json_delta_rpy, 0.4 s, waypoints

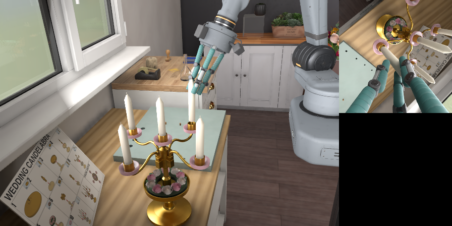R 450 49 394, 38 31 -87, -18 95 26, 25. Camera 263 933 746, 27 -86 -43, -96 -27 -7

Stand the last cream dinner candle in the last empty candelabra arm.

{"arm": {"position": {"x": 0.9, "y": 0.1, "z": -6.6}, "rotation": {"roll": 0.0, "pitch": 0.1, "yaw": 0.0}, "grip": 0.13}}
